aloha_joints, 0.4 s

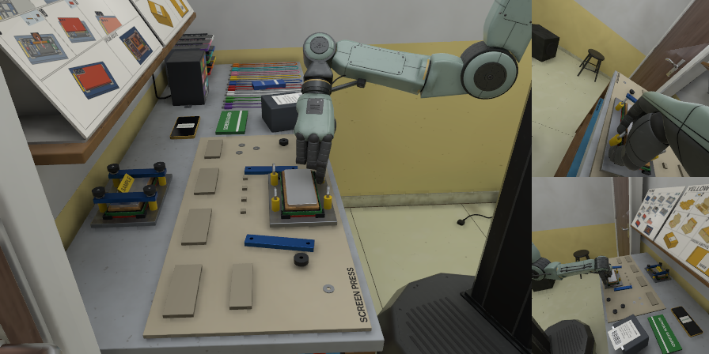R joints 36 7 93 42 -101 -86, 480 -120 48, 2 6 -100, 52 85 7, 15, tips 19 32 149, 20 80 150, 8 52 89, -13 49 80. Torso joints 731. Base. Camera 853 602 504, -28 -82 -50, -94 34 -3
[0.624, 0.117, 1.629, 0.726, -1.763, -1.504, 0.13, 0.019, 0.032, 0.149, 0.020, 0.080, 0.150, 0.008, 0.052, 0.089, -0.013, 0.049, 0.080, 0.731, 0.000, 0.000, 0.000]

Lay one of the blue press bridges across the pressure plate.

[0.624, 0.123, 1.693, 0.736, -1.814, -1.458, 0.13, 0.019, 0.031, 0.148, 0.021, 0.080, 0.150, 0.008, 0.052, 0.089, -0.013, 0.049, 0.079, 0.731, 0.000, 0.000, 0.001]
